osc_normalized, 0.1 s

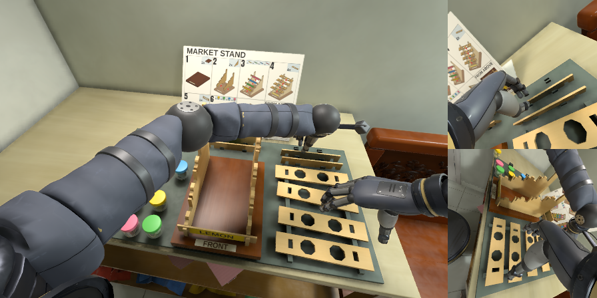R 421 -140 937, 0 0 -100, 26 97 0, 96, tips 15 -12 123, 21 106 124, 4 106 125, -13 107 122, -28 104 102. L 691 -22 864, 3 0 -100, -97 -22 -2, 13, tips 15 -33 124, 23 -61 125, 6 -61 125, -10 -40 66, -21 -39 59. Base. Head 22 46. Camera 125 30 1374, 64 26 -72, 38 -93 0

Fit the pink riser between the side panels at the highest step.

[0.000, 0.000, 0.000, 0.000, 0.000, 0.000, -1.00, 0.000, 0.000, 0.000, 0.000, 0.000, 0.000, 0.000, 0.000, 0.000, 0.000, 0.000, 0.000, 0.000, 0.000, 0.000, 0.001, 0.000, -0.004, 0.000, 0.000, 0.000, 0.73, 0.000, 0.000, 0.000, 0.000, 0.000, 0.000, 0.000, 0.000, 0.000, 0.000, 0.000, 0.000, 0.000, 0.000, 0.000, 0.000, 0.000, 0.000, 0.000, 0.000]
